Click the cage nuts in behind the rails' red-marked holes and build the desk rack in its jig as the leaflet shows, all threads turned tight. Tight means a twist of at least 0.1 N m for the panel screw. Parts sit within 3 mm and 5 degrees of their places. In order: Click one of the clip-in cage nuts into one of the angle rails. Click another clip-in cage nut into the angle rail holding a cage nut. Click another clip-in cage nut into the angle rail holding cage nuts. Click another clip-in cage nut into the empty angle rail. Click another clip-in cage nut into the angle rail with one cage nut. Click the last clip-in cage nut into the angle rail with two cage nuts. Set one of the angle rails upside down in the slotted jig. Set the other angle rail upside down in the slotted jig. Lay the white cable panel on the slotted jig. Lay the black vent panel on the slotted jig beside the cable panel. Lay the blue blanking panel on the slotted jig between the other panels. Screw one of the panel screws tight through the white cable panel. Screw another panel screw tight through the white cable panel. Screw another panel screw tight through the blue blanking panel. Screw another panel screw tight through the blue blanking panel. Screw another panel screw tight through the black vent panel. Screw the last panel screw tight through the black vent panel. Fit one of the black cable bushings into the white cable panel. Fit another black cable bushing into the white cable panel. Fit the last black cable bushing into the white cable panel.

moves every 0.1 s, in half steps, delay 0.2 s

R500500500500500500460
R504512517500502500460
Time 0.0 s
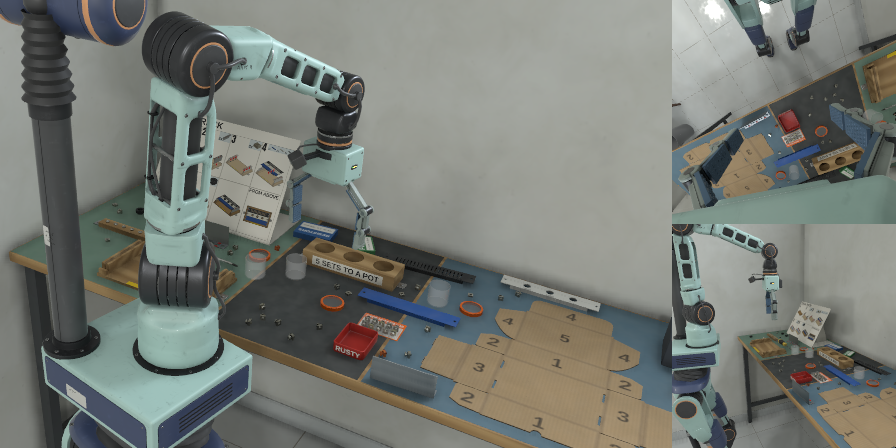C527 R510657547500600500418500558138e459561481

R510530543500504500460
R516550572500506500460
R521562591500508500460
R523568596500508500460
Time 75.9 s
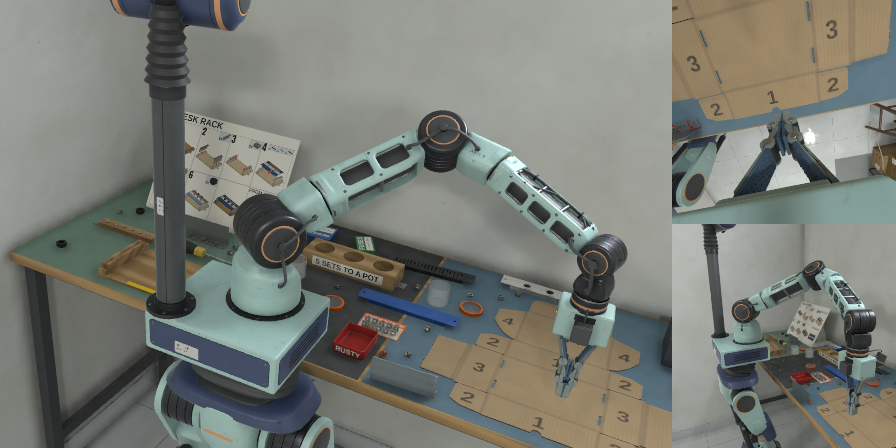C527 R629710515500600500593500464000e561612563

hold
R495500533500486500524
R489500569500472500500
R483500599500460500500
R480502615500454500500
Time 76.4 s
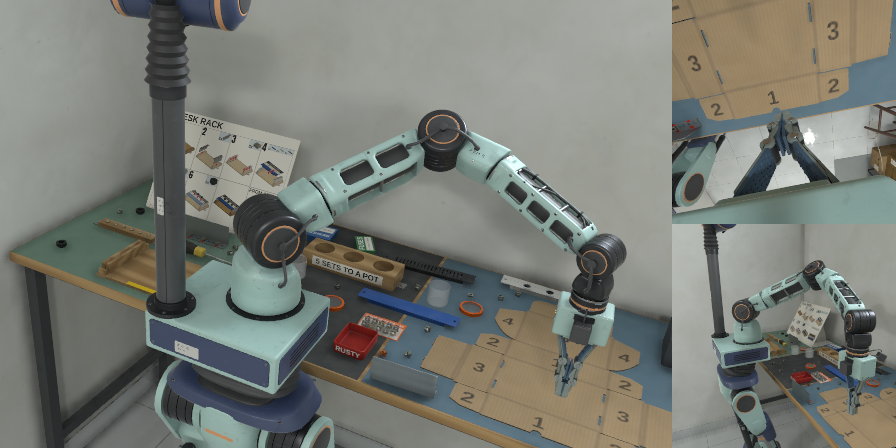C527 R629710517500600500595500468000e560611564

R478502619500452500500
R478500619500452500500e456486553
R482500605499456502500
R486502592499462502500
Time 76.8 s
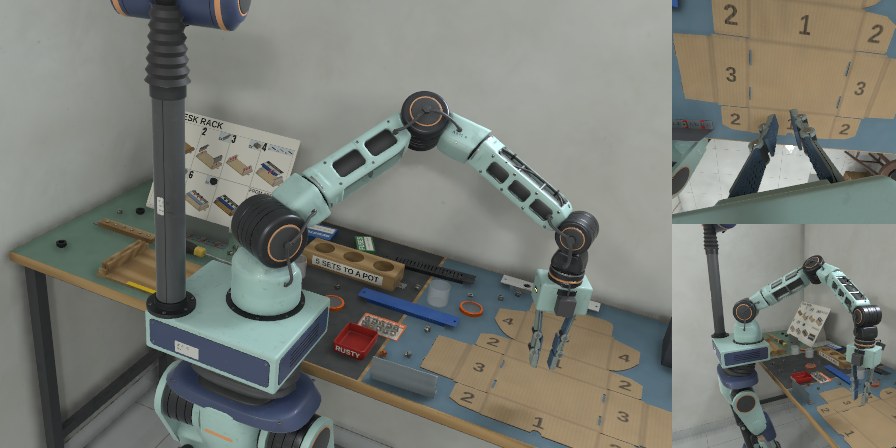C527 R625711541501600500600499500024e551606575

R489502567502472501500
R490500554502478501500
R487500566502472501500
R485500593502464501500
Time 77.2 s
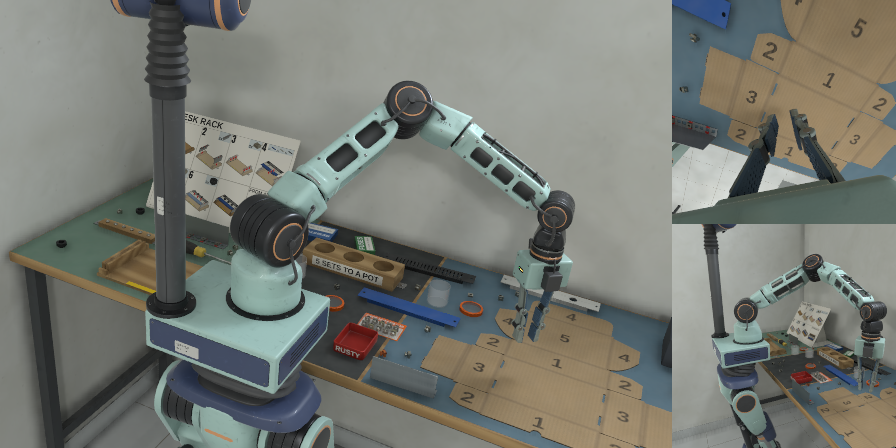C527 R621711561500600499596500528024e544605583

R481502607500458500500
R481502607500456500500
R485502587500464500500e478508526
R489500563500474500500e483508519
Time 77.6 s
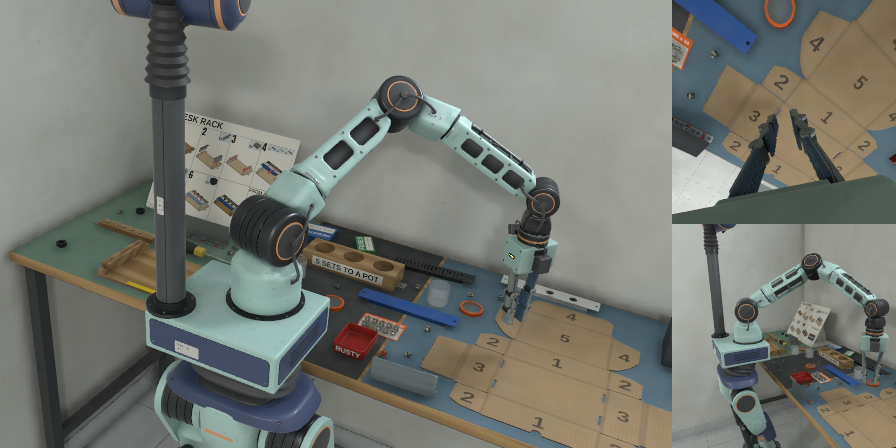C527 R618711579500600500586500551024e539604588

R491500559502476501500e488506514
R489500569502472501500
R484502591502464501500
R482502610500456500500
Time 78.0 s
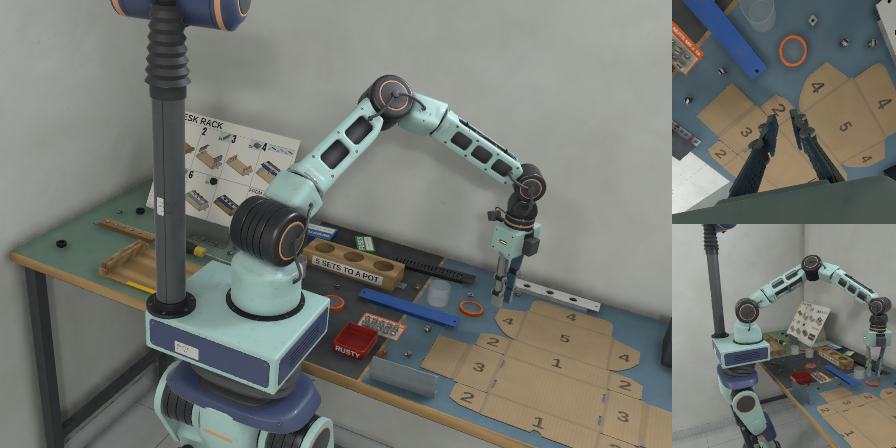C527 R615711597500600500570500571024e534606593

R479502617500452500500
R479504617500452500500
R482518605502458501500
R485536589502464501500
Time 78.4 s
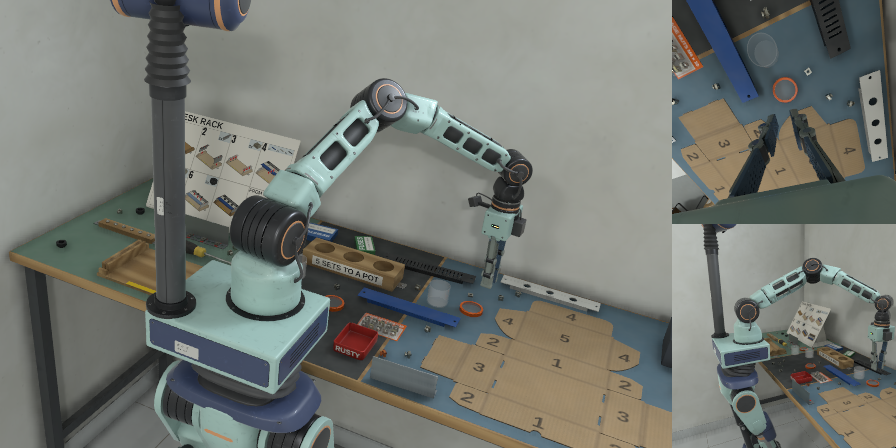C527 R611711617500600500547500588024e532609597

R491554557503476499500
R496564531503488499500e504544517
R500564511
R499558502500498500500
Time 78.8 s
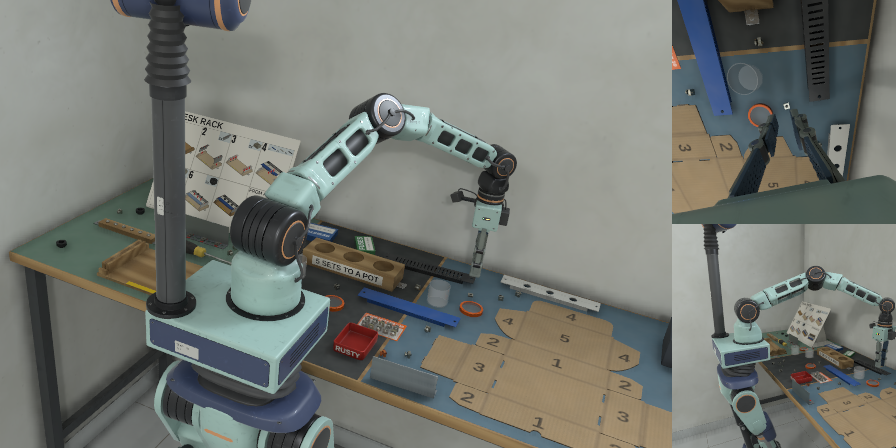C527 R608718636500600500521500598024e533618602

R501534498
R501512498
hold
hold
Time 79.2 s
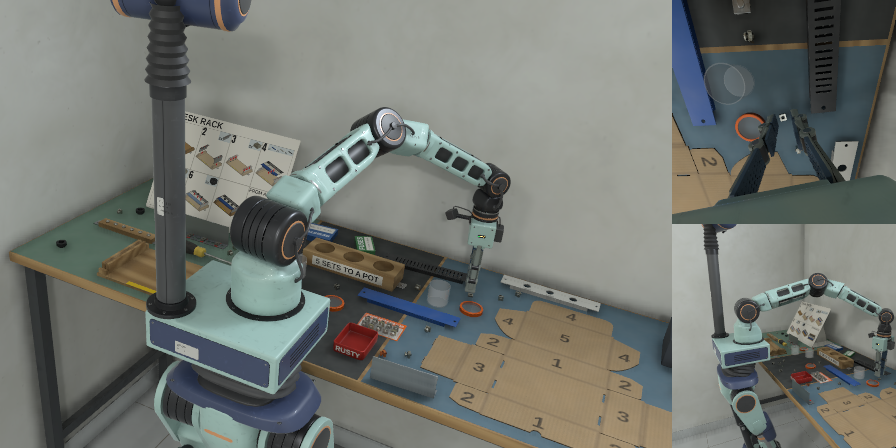C527 R608730637500600500519500598024e534625603

R499500502
hold
hold
hold
R500512496500500500493
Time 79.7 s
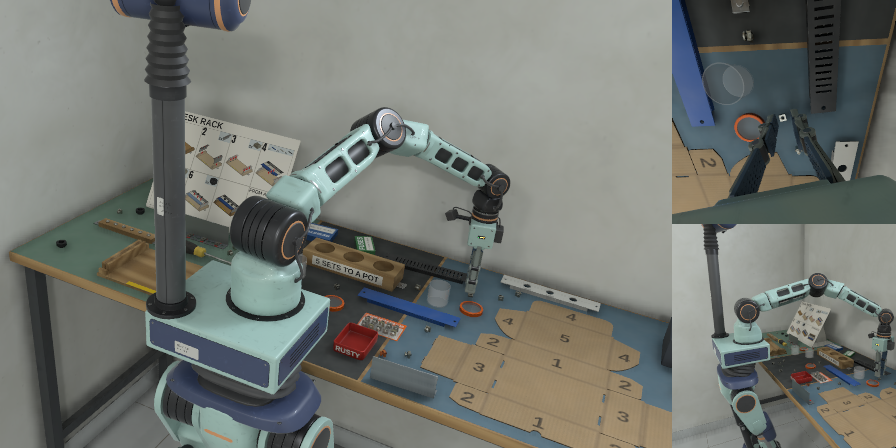C527 R607730638500600500519500598024e534625604

R500524496500498500500
R500530496
R501526498
R498516499
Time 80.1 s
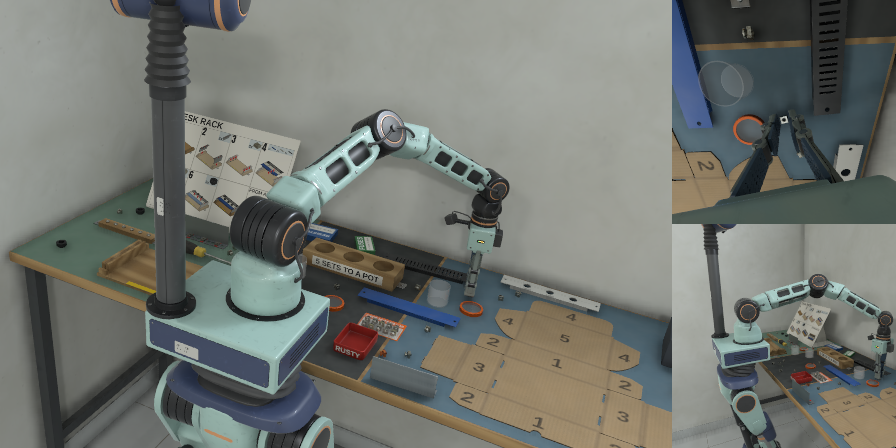C527 R607733637500600500519500598017e535626604

hold
hold
R500506500500500500492
R500506500500500500492
R500506500500500500493
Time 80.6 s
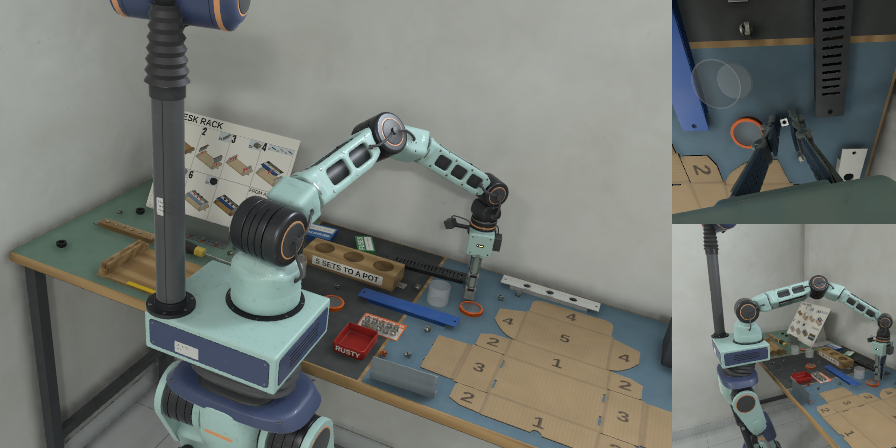C527 R607735637500600500519500598017e535628604

R500506500500500500494
R500506500500500500494
R500506500500500500494
hold
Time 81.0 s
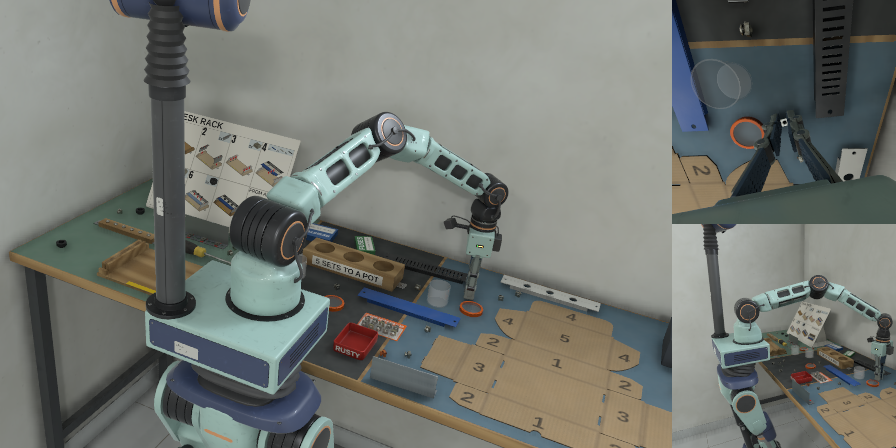C527 R607735637500600501519499598011e535628604

hold
R500470500
R499430497
R495396485500508500500
R487392469499516502500
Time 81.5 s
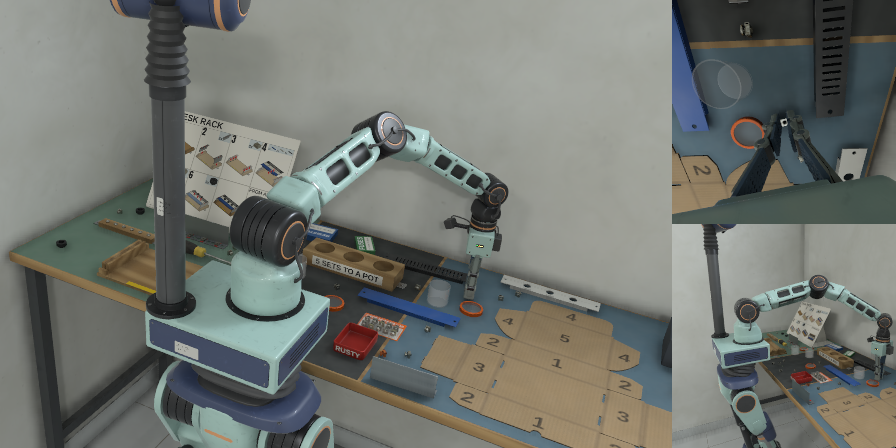C527 R607734637500600501519499598011e535626603

R481420453499526502500
R475460440497532501500e464448494
R475488440497534501500e468464498
R475496440499532502500e474468494
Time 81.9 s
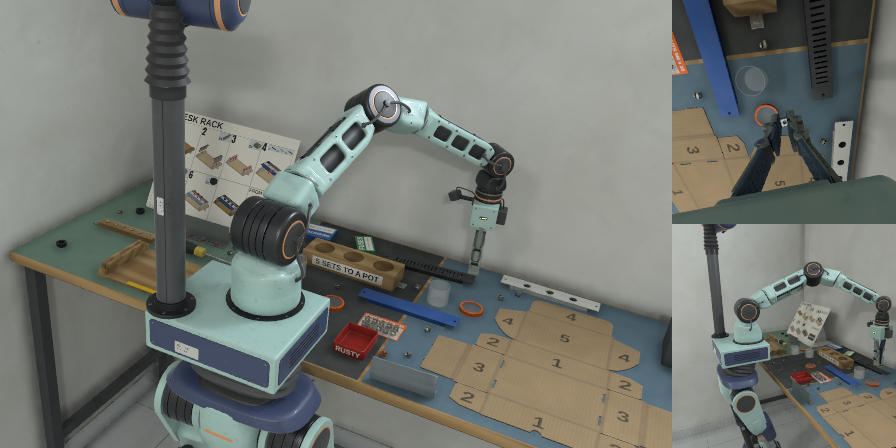C527 R605713631500600501529499596011e529611600

R469500420500544500500
R461500401500554500500
R465498414500548500500
R472500432497536501500
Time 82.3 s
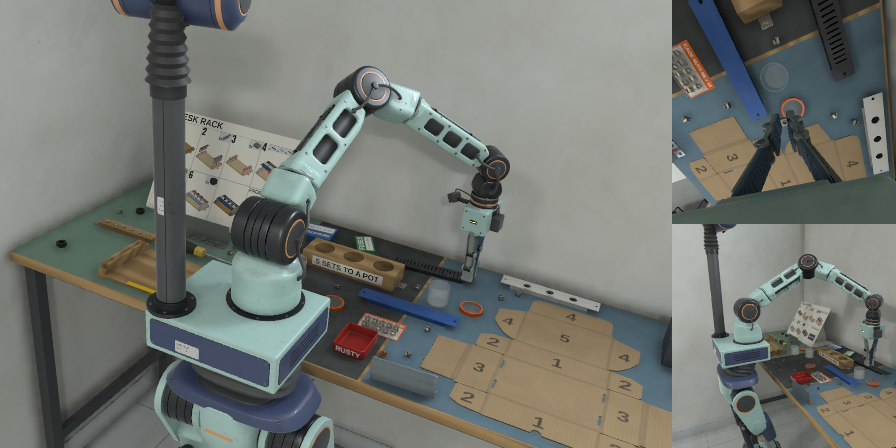C527 R599712616500600501555499584011e522602599

R476502438497534501500
R474500433497536501500
R466498414499544502500e483478489
R462500404500552500500
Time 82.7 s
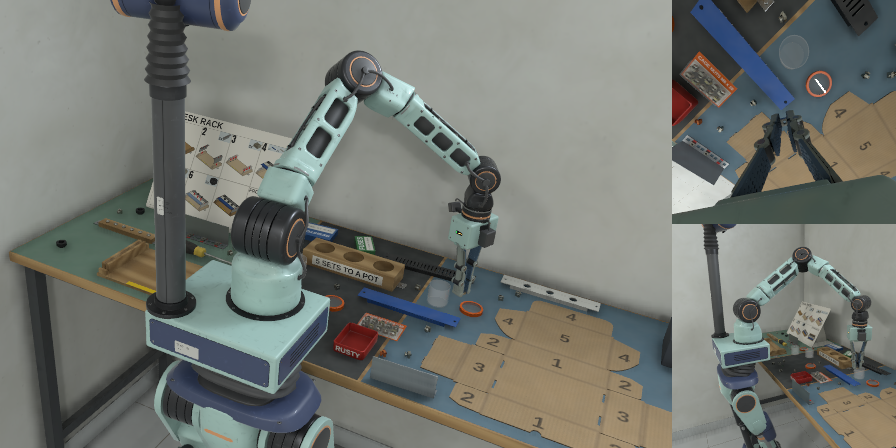C527 R592712599501600501578499562011e518595595

R467500417500544500500
R475500440497532501500
R475500440497534501500
R469502424499542502500
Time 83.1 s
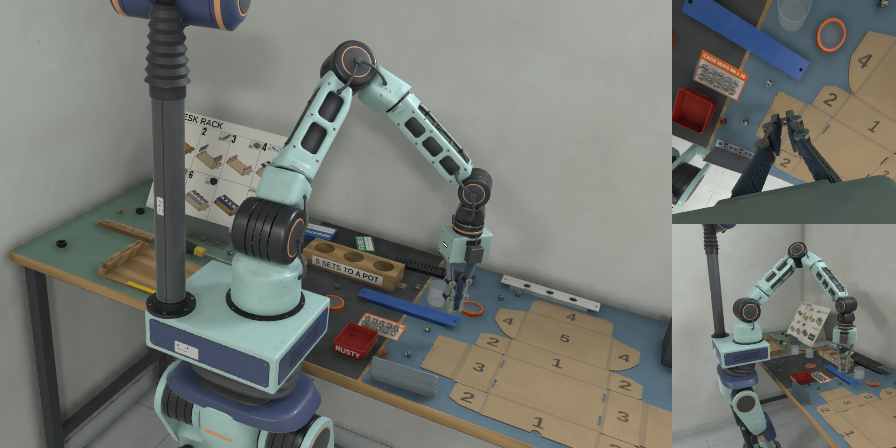C527 R585712581501600501594499533011e515589592

R464500409500548500500
R465500407500550500500e504488486
R471500429499540502500
R480504450497528501500
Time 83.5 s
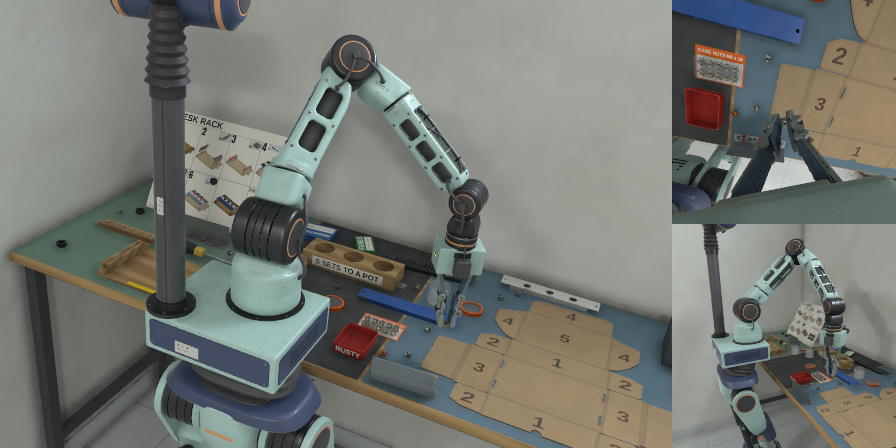C527 R579712565501600501600499503011e515586588

R480518448497528501500
R475536440500532500500
R481556451500524500500
R489568474500514500500
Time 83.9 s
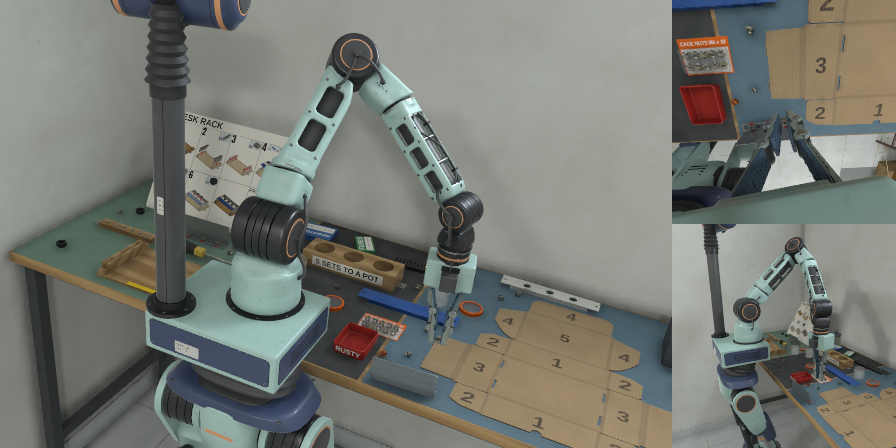C527 R573714549500600500596500474011e520586585

R496570490
R499562497
R500536500
hold
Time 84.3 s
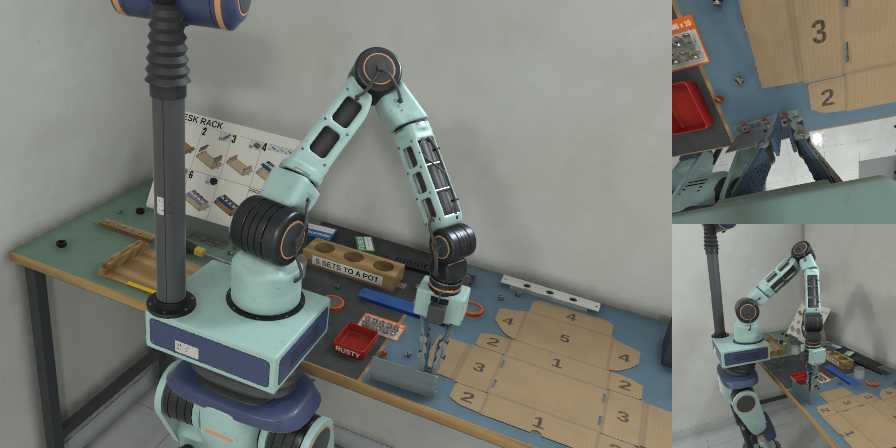C527 R571727544500600500594500465011e529591585

R500500500500500500500
hold
hold
hold
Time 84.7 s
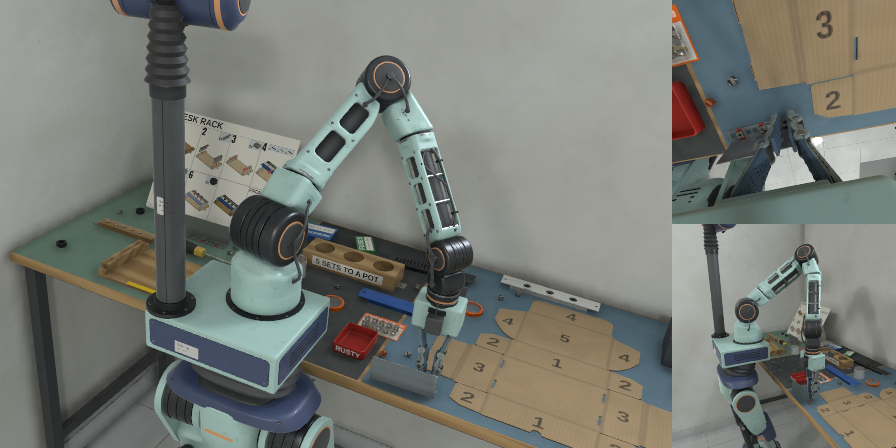C527 R571731544500600500594500465011e532594585

hold
R495510491e507510503
R492520484e517516501
R495522487e519514497
R498516495e513510499
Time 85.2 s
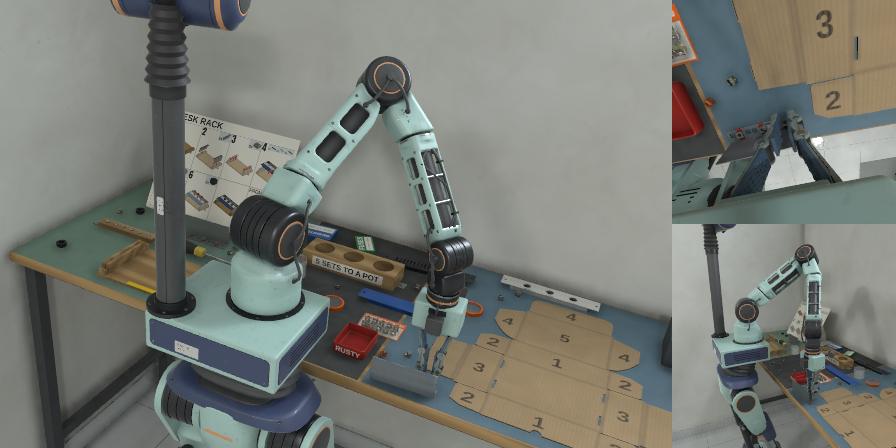C527 R570733543500600500594500465011e534596585

R498508499e506506500
Re502502501
hold
hold
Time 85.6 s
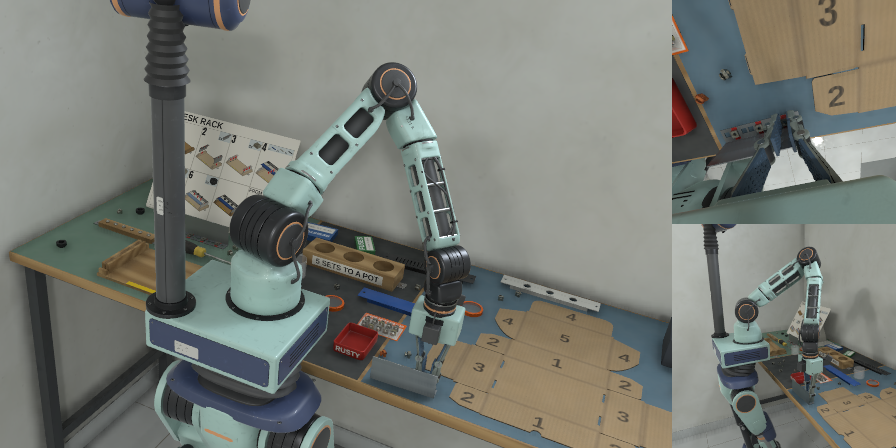C527 R570735542500600500594500465011e536597585

R500502500
R500500500
R500498500
hold
R499500502
R499502502
R500502500
R500502500500500500510
R500502500500500500506
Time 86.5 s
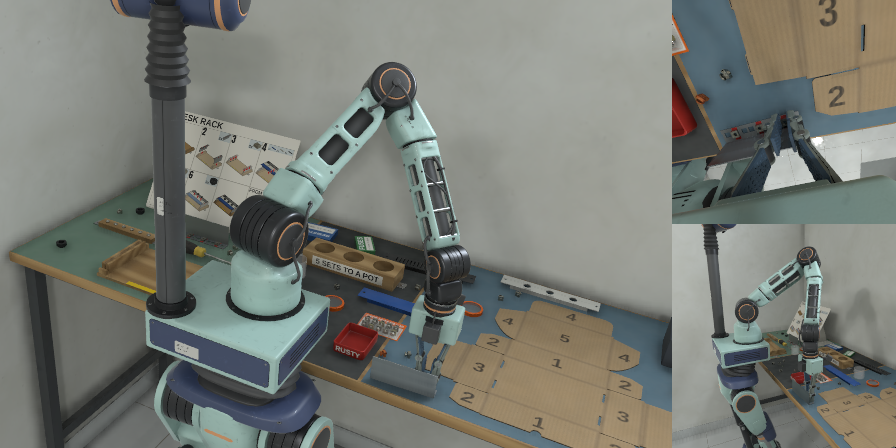C527 R570735542500600500594500465011e535597585

hold
hold
R500500500
R500492500
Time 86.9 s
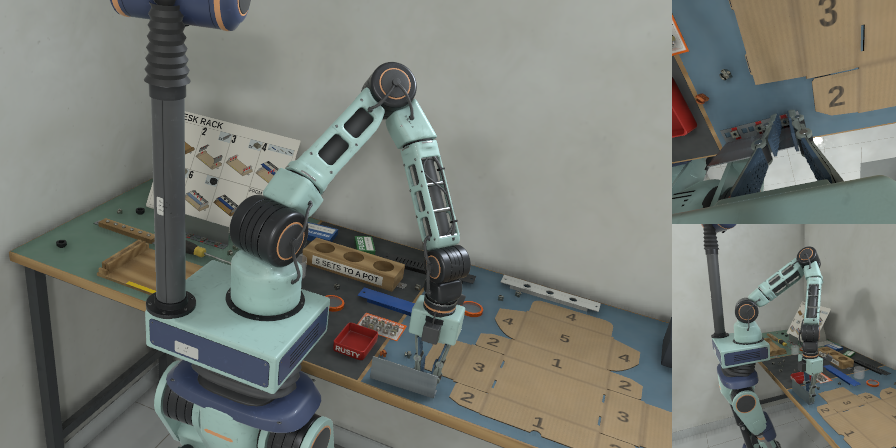C527 R570735542500600500594500465017e535597585

R500486500
R500488500
hold
hold
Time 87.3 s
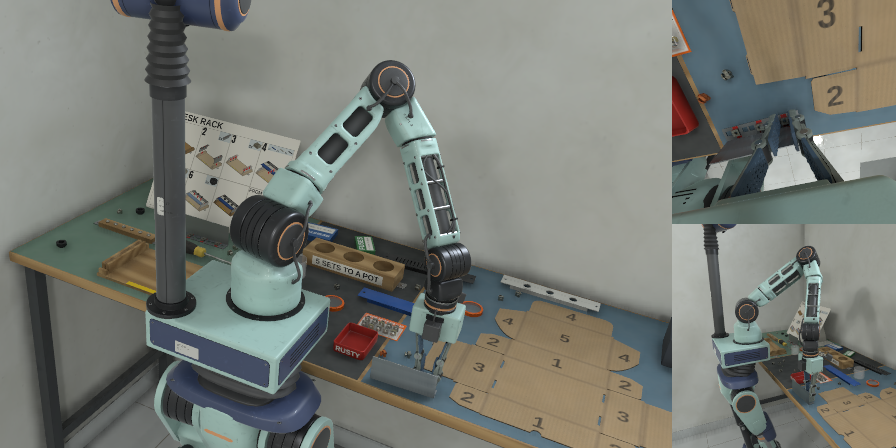C527 R570733542500600500594500465017e534596584

R500500500500500500483
hold
hold
hold
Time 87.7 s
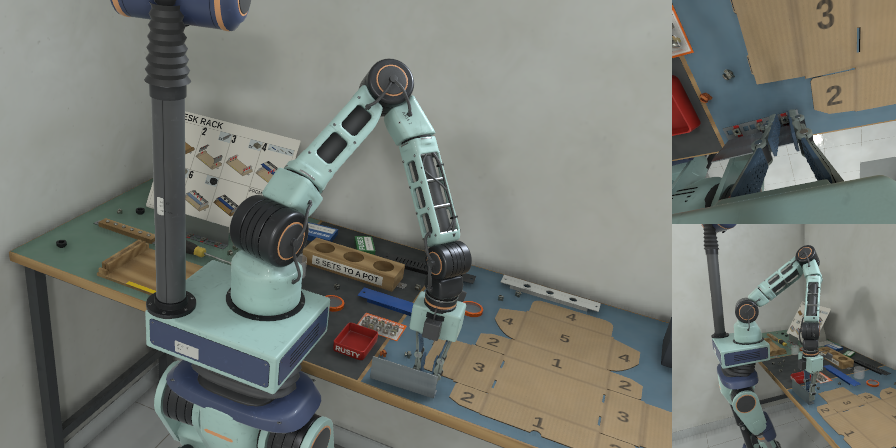C527 R570733542500600500594500465013e534595584

hold
R500504500
R500510500
hold
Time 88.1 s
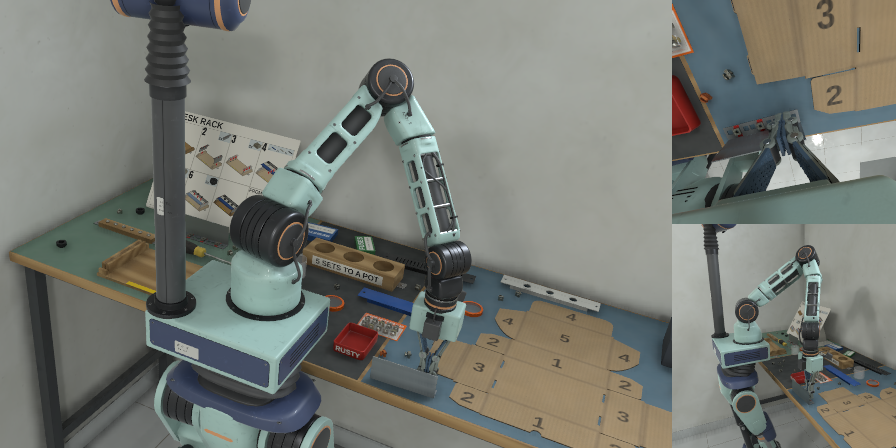C527 R570733542500600500594500465000e534595584

R500504500
hold
hold
R500512500
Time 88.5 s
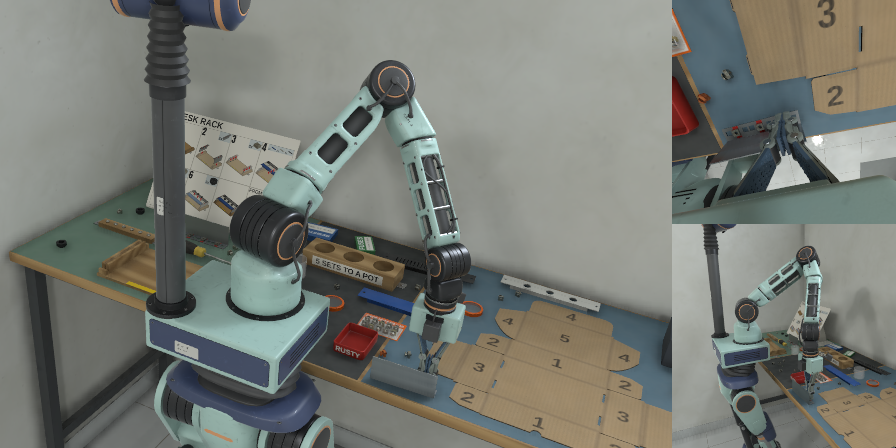C527 R570734542500600500594500465000e535596584

R500520500
R500528500499500502500
R500534500
hold
R500536500
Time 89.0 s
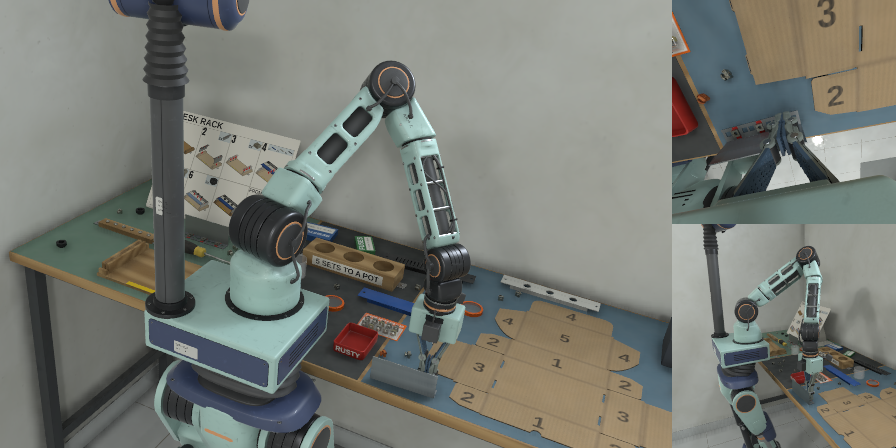C527 R570734542500600500593500464000e535596584

hold
R504502500
hold
hold
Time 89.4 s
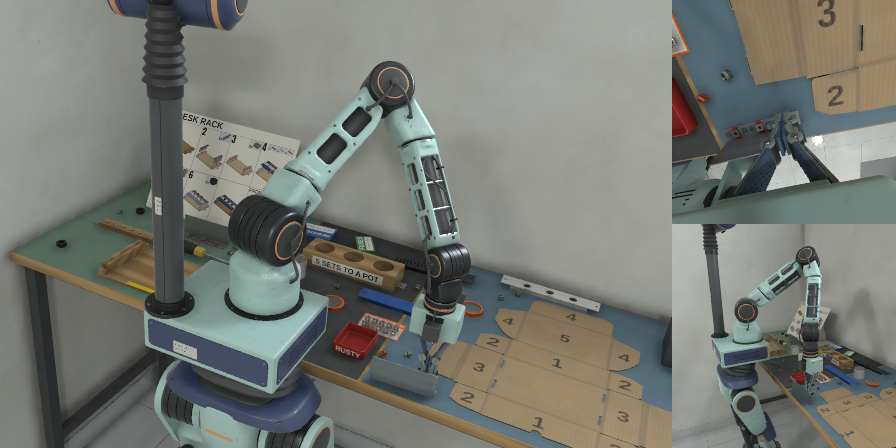C527 R570734542500600500593500464000e535597585

hold
hold
R497468501
R497432501500496500524
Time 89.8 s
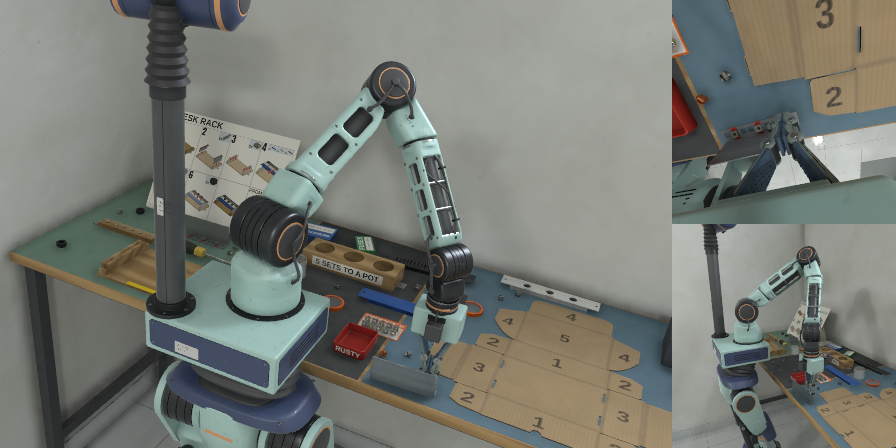C527 R571734542500600500593500464000e535596584

R498404499496480498500
R496400498492458499500
R496430500490434498500e431452489
R494468498487416499500e455464483
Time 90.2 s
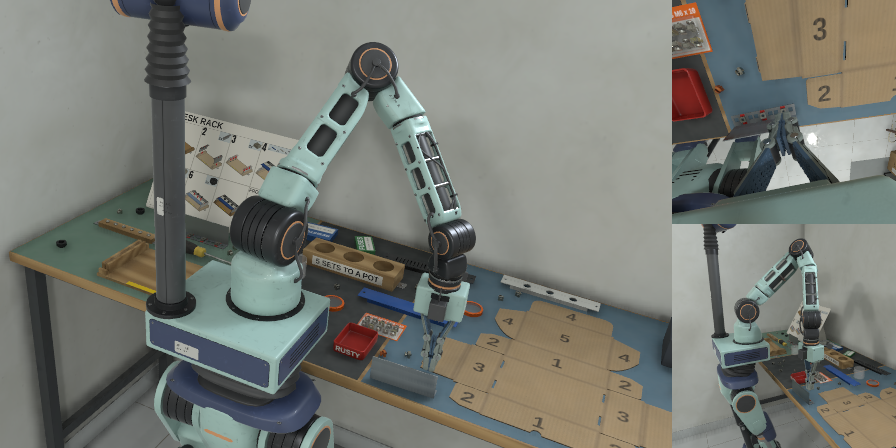C527 R570719542501600498597499474000e526588583

R495490496486408498500e468468474
R494496498484406496500e472464462
R494500500488404493500
R496500500489406491500
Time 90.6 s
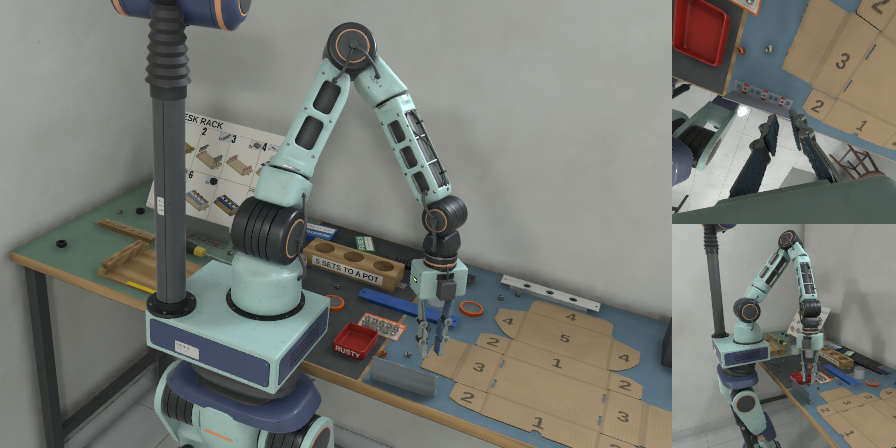C527 R569712541507599491593497536029e514578578

R496500498490410492500
R497500501493416491500
R500500500497434492500
R502500501498460495500
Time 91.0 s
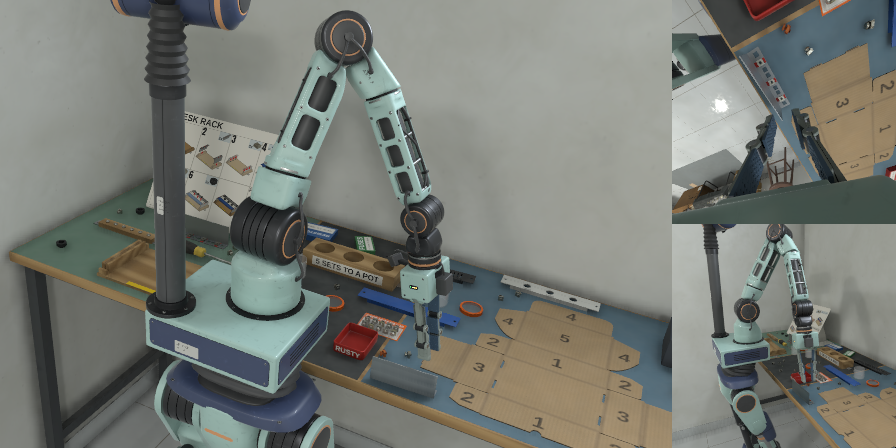C527 R568712541520598492549497587030e511569563

hold
R499500502
hold
hold
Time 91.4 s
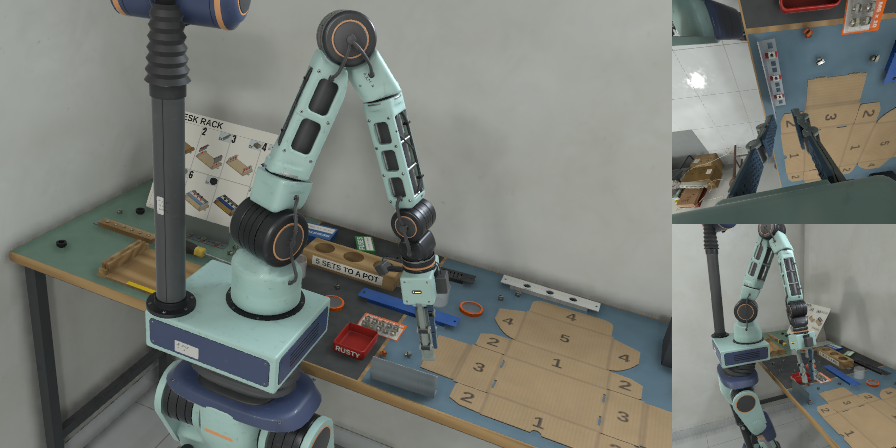C527 R568712541525597496525497597030e511566551

R502502501502490501492
R504502502502488501500
R503500499
hold
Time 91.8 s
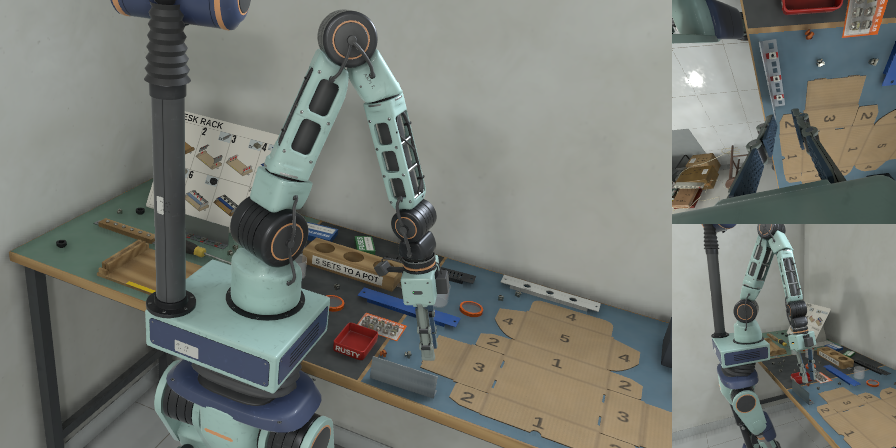C527 R568712541524597498521497598025e512566550

hold
hold
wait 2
R500500500501484507508e505504504
R498500499500466515500
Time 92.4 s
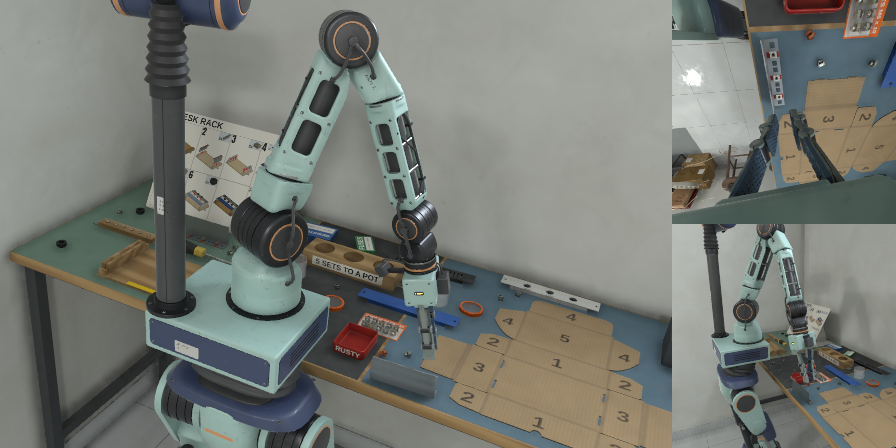C527 R568712541524597498520496598022e512566549

R497502501502446522500
R497502501502432527500
R498502499504430528500
R496502500507434525500
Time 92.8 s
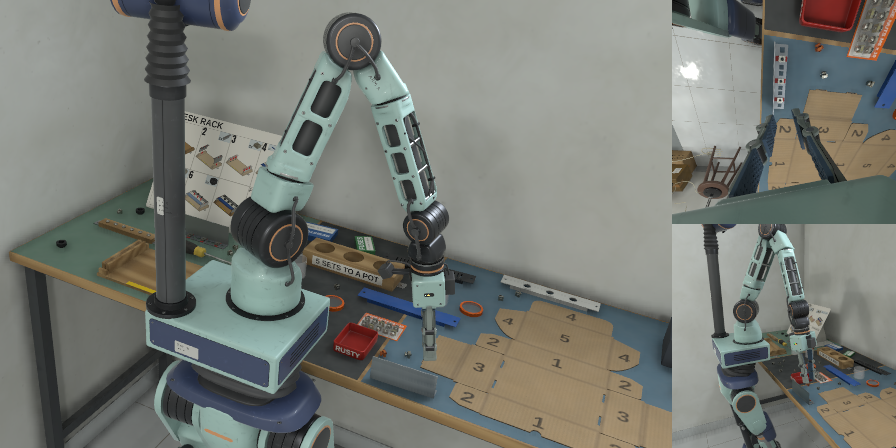C527 R568712542515599504497497600030e515567549

R496502500508452518500
R498502499506468511500
R497502501507470509500
R497502501508466512500
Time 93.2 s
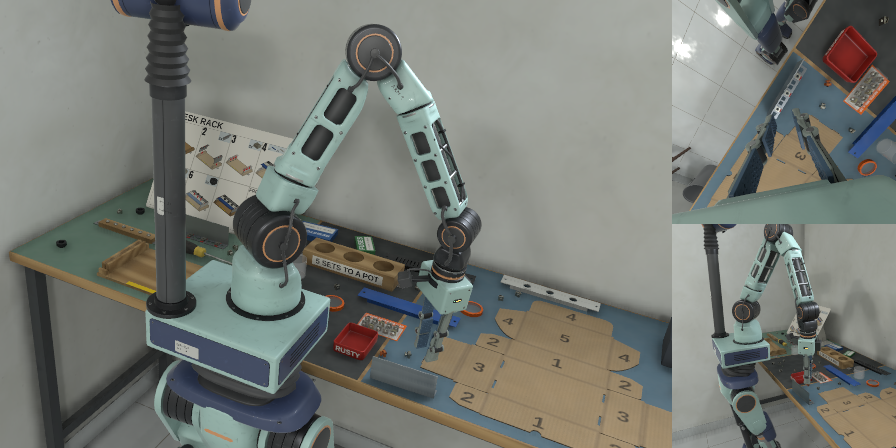C527 R567712541494599510454489588030e524570548

R496502500513454516500
R494502500518446518500
R496504498518452514500
R498504499515464511500
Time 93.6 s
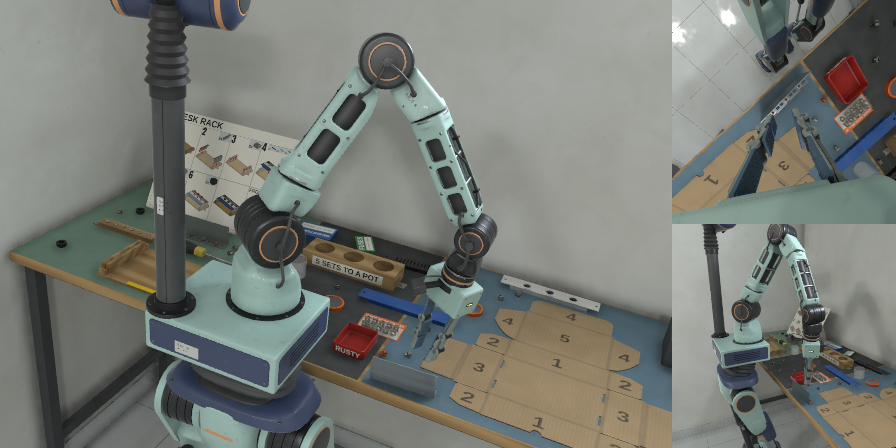C527 R567713542481597513433478571030e530573547

R497502501514472508500
R496502500514472508500
R494502500521460511500
R494504500529450514500
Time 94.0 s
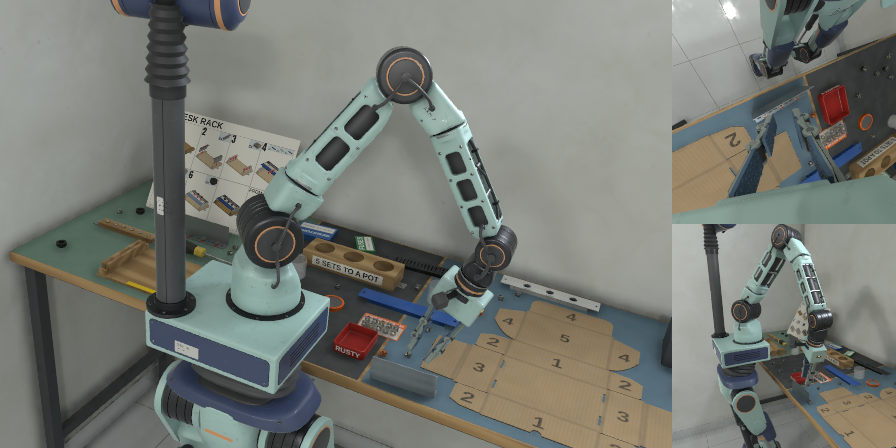C527 R566713541467593517417463542030e539578543

R494504498529454514500
R496504500524464510500
R496502500519474506500
R496502500517476505500
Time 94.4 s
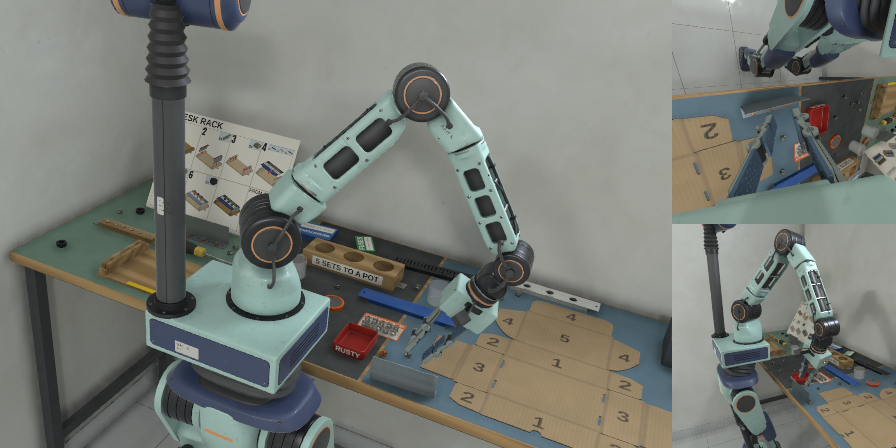C527 R565714541452585521414450505030e547585539

R494504500524466506500
R494506500533456503500
R494506498533458499500
R494504498528464496500
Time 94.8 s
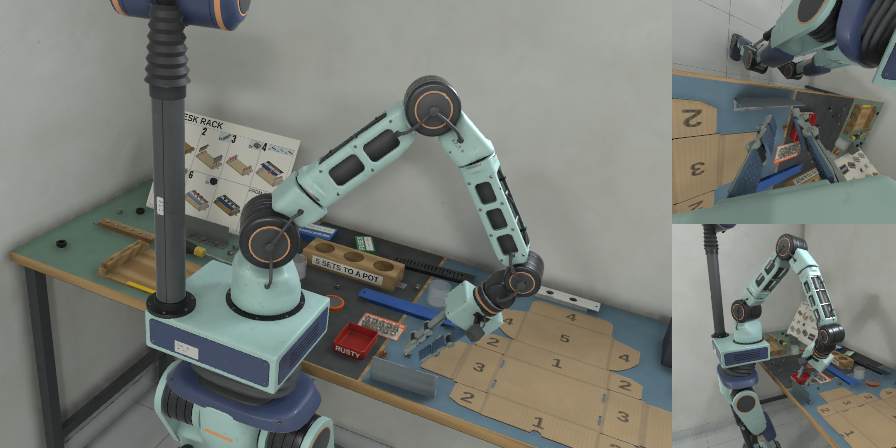C527 R563714541445580522417448481030e551588536

R494504500519472495500
R496504500518476494500
R494506500525470491500
R492508499533458488500
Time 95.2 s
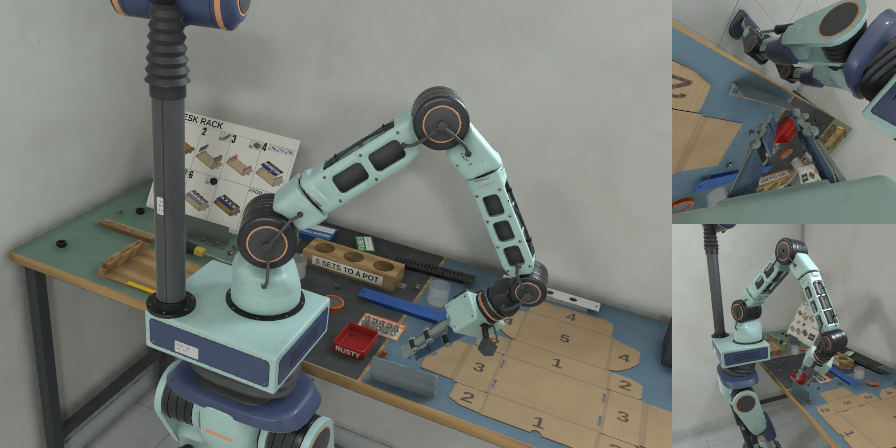C527 R562716541440577522426457449030e553591532

R488510497541448485500e498500478
R488510497544444482500
R490508498537454485500e498500464
R494506500526466489500e499502461
